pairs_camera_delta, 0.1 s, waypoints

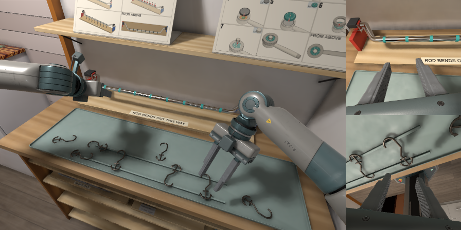R 116 197 564, -39 85 34, 60 52 -61, 54. L -286 -86 737, 6 2 100, 99 10 -6, 54. Base. Camera 599, 3 -78 -63

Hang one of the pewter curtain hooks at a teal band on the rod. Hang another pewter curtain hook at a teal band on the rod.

R: position x=-4 y=-2 z=+6 rotation rx=+0.2 ry=+0.1 rz=+0.2 | L: position x=+4 y=+6 z=-1 rotation rx=+0.1 ry=+0.0 rz=+0.0 | base forward=+0 left=-1 turn_left=+0.0
